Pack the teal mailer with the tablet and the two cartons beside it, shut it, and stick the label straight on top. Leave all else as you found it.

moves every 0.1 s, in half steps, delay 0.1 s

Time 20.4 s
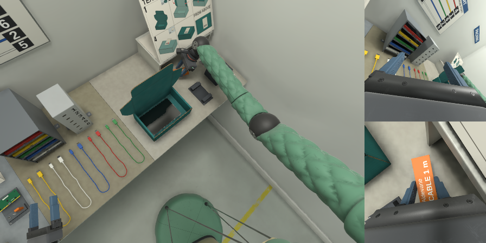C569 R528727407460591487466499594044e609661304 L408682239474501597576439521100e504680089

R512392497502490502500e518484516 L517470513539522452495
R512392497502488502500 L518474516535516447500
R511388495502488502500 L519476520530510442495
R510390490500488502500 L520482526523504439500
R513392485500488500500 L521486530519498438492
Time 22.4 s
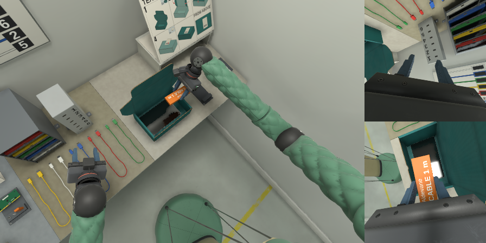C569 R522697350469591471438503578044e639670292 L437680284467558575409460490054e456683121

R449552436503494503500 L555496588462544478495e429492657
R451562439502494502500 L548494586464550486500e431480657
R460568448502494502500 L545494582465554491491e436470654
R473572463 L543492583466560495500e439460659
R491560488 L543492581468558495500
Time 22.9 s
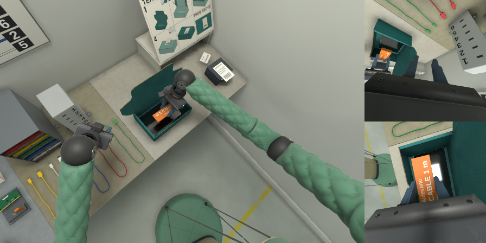C569 R509713335469591472434501575044e632677283 L450681307506583555409483536034e440681160

R503538497 L541492573472552494500
L535492564474546496500
L521492540483532498500
R502494498 L510492516
hold
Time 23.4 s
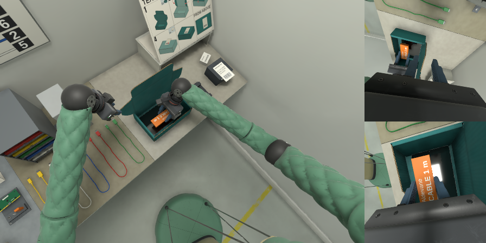C569 R507722333468591472433500575044e631679280 L459680325527593525433500574034e432671192

hold
hold
hold
R502500502
R502500502
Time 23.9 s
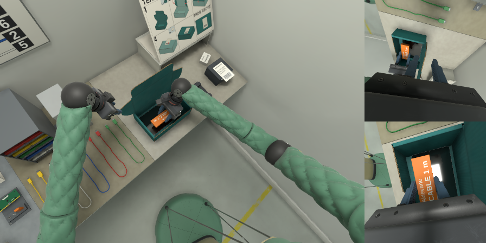C569 R507722333468591472433500575044e631679280 L459680325528593525433500575034e432671192

hold
hold
hold
hold
R502524500
R502548500
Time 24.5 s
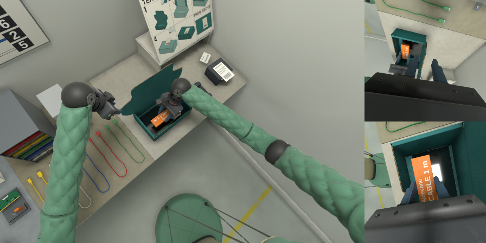C569 R507722333468591472433500575044e631679280 L459680325528593525433500575034e432671192

R502552500
R502540502
R502524500
R503510497500500500516
hold
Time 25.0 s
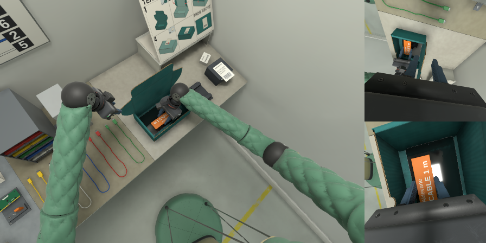C569 R507734334468591472433500575044e630681278 L459680325528593525433500575034e432671192

R502496498
hold
hold
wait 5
R503496497
hold
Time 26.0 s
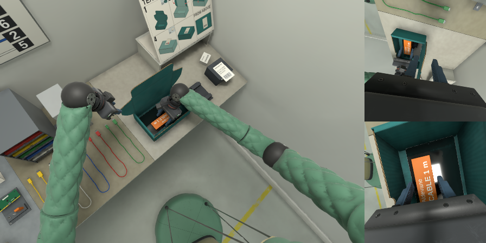C569 R507734333469591472433500575060e630681278 L459680325528593525433500575034e432671192

hold
hold
R502470498
R504438499500498502500e501486522
R508410506502496502500
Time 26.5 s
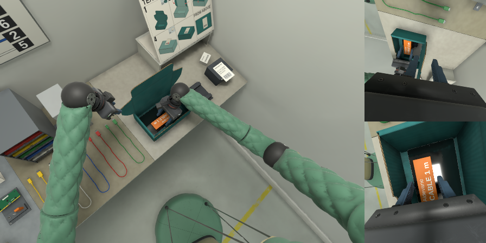C569 R507732333469591472433500575060e630681278 L459680325528593525433500575034e432671192

R518404516505490503508
R537416537510474508500
R559442561515456511500
R572460576518448514500
R575466579518446516504
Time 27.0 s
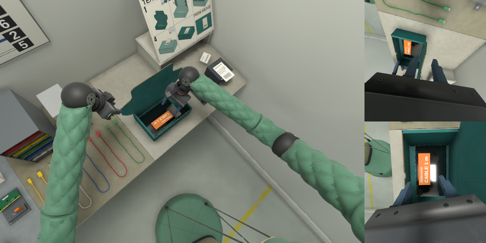C569 R516710343469591473418489556068e638674288 L459680325528593525433500575034e432671192

R575470579520446516500
R576470581520446514504
R572476582520448514500
R568482585521448512504
R567488589523448509500
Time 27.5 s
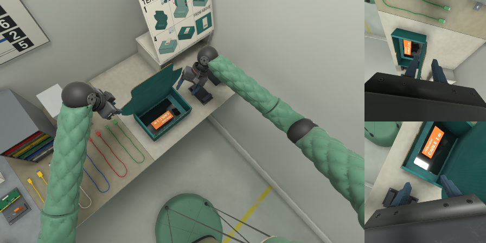C569 R533704363469591473405472514076e650661299 L459680325528593525433500575034e432671192

R564494594524450507505
R560502595524454507500
R557508598526454504504
R553516599527458502500
R546522596527462500508
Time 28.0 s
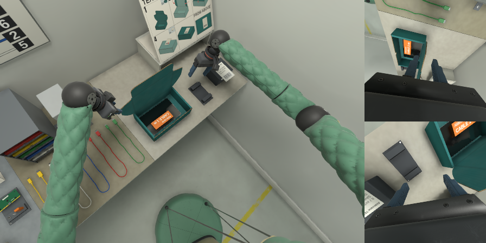C569 R551705391474595481413468461089e654650308 L459680325528593525433500575034e432671192

R547526600528464498500
R545526599528468498500
R545530601528470496500e456470534
R545532601528476496506e449470536
R542534595525486494500
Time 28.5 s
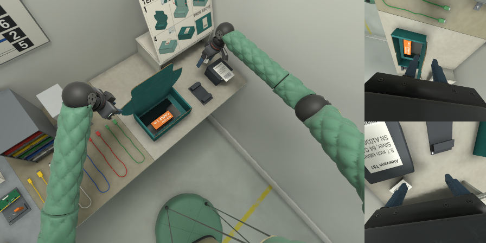C569 R563713418479598496430482431103e649643316 L459680325528593525433500575034e432671192

R543538591525494492500
R536534580523498491500
R527526557517502492500
R515512531511502495500
R503502505
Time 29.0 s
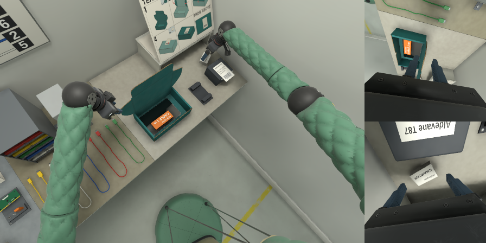C569 R573723439484598512432498426103e639638321 L459680325528593525433500575034e432671192

hold
hold
hold
hold
R496510501500484500500
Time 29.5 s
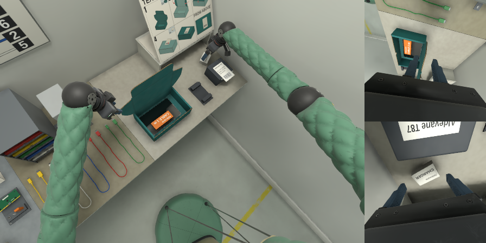C569 R573723439485598514432500426103e639638321 L459680325528593525433500575034e432671192

R497522503500468500500
R495532503500458500500
R495536503502458500500
R492542500502470500500
R491538498
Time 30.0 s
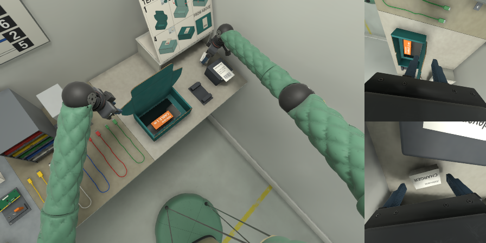C569 R572731441481598509457500410103e629637323 L459680325528593525433500575034e432671192

R495522495500498500500
R498508492500500500463
hold
R501490494
R503490493
